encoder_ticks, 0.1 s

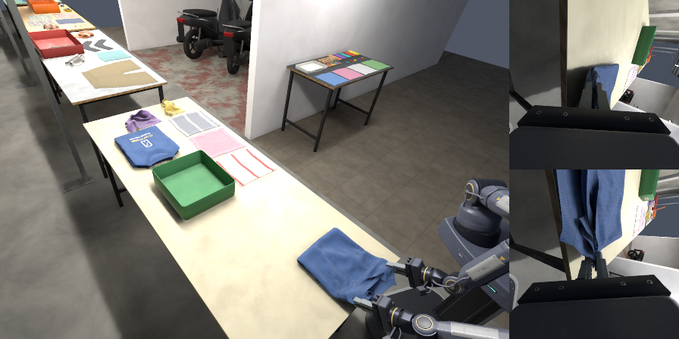R joints -59 82 -33 104 -53 45 64, 445 -131 69, 40 -73 -55, 26 -48 83, 8. L joints 14 79 30 70 23 15 -11, 657 -38 69, 39 -74 -55, 26 -48 84, 7. Torso joints 587. Base. Camera 1214 269 1045, -27 -72 -64, -96 29 8
1375,2985,1670,3227,1447,2555,2772,8,2212,2945,2391,2844,2310,2222,1922,7,587,0,0,2048

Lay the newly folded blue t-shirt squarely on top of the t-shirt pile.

1374,2964,1663,3241,1442,2550,2764,5,2191,2927,2376,2847,2315,2220,1945,4,587,0,0,2048
